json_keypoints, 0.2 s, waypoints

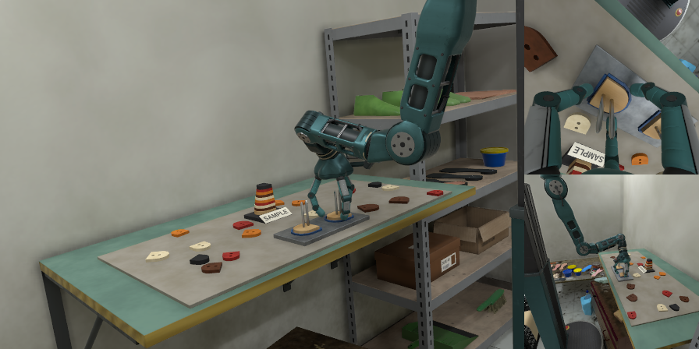R 443 -26 40, -1 -1 -100, -10 100 0, 64, tips 0 -40 152, 35 20 152, -35 20 152. Base. Camera -428 905 409, 77 -61 -20, -64 -76 -11
{"arm": {"points": [444.4, -25.0, 160.3, 447.7, -67.5, 40.5, 439.3, 16.2, 40.1], "thumb": [0.0, -40.4, 152.3], "index": [34.9, 20.1, 152.3], "middle": [-35.0, 20.2, 152.1]}, "base": [0.0, 0.0, 0.000]}

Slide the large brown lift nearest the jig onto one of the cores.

{"arm": {"points": [425.6, -24.1, 223.1, 446.8, -70.5, 105.8, 442.0, 17.6, 103.3], "thumb": [0.0, -42.4, 152.3], "index": [36.8, 21.1, 152.3], "middle": [-36.9, 21.2, 152.1]}, "base": [0.0, 0.0, -0.001]}
